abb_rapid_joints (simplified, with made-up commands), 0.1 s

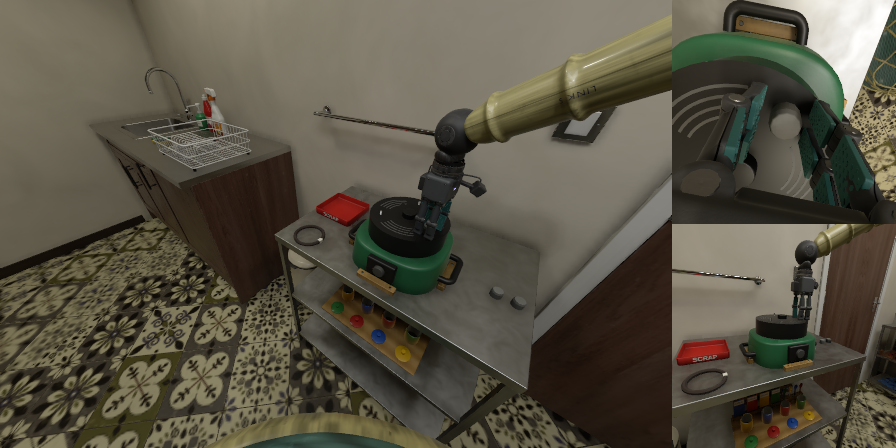R joints 156 25 28 116 141 59 168, 629 -163 177, 0 0 -100, -80 60 0, 44. Torso joints 466. Camera 136 12 529, 79 11 -60, 14 -99 0
MoveAbsJ [155.6,24.9,27.7,115.6,141.4,58.5,168.5], v10, fine, tool0;
g_MoveTo 44.2;
Set_torso [465.9];

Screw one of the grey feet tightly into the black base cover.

MoveAbsJ [155.4,25.3,28.1,115.6,140.9,58.8,166.9], v20, fine, tool0;
